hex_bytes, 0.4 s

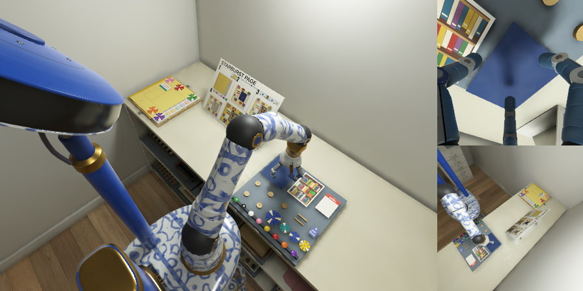R 290 909 562, -1 100 0, -77 -1 64, 84, tips 0 -50 147, 43 25 147, -43 25 146. Base. Camera 983, 0 79 62, 100 0 0

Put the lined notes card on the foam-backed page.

85233E8138097F95C1686800800800800800800800800800800800800
